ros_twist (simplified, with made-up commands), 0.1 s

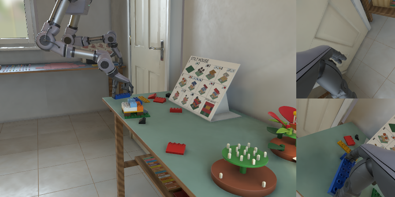R 273 -283 57, 0 0 -100, 90 44 0, 91, tips 13 -6 125, 25 100 126, 5 99 125, -11 41 59, -27 37 54. L 218 359 152, -47 26 -85, -88 -3 48, 96, tips 15 12 123, 26 -105 124, 5 -106 125, -16 -106 122, -39 -101 104. Base. Camera 254 -1756 428, 11 96 -26, 99 -12 0

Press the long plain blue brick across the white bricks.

right_twist: {linear: {x: 0.014, y: -0.116, z: 0.039}, angular: {x: -0.05, y: 0.01, z: 0.71}}
right_gripper: {position: 0.075}
right_thumb: {thumb_x: 0.000, thumb_y: 0.000, thumb_z: 0.000}
right_index: {index_x: 0.000, index_y: 0.000, index_z: 0.000}
right_middle: {middle_x: 0.000, middle_y: 0.000, middle_z: 0.000}
right_ring: {ring_x: -0.001, ring_y: 0.003, ring_z: -0.018}
right_little: {little_x: 0.000, little_y: 0.010, little_z: -0.018}
left_twist: {linear: {x: 0.000, y: 0.000, z: 0.000}, angular: {x: 0.00, y: 0.00, z: 0.00}}
left_gripper: {position: 0.096}
left_thumb: {thumb_x: 0.000, thumb_y: 0.000, thumb_z: 0.000}
left_index: {index_x: 0.000, index_y: 0.000, index_z: 0.000}
left_middle: {middle_x: 0.000, middle_y: 0.000, middle_z: 0.000}
left_ring: {ring_x: 0.000, ring_y: 0.000, ring_z: 0.000}
left_little: {little_x: 0.000, little_y: 0.000, little_z: 0.000}
cmd_vel: {linear: {x: 0.000, y: 0.000}, angular: {z: 0.00}}
